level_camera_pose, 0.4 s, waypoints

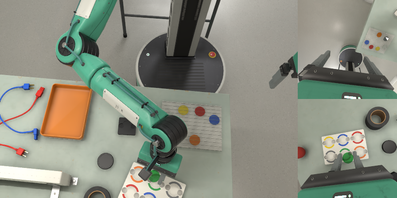R 18 801 86, -16 91 -39, -92 1 38, 35. L 384 599 297, 0 100 0, -100 0 0, 110. Camera 858, 0 92 39, 100 -1 0
R504700271484591461408501538035 L596650324500600500400500500110

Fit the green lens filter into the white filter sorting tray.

R506703267484590460408501539032
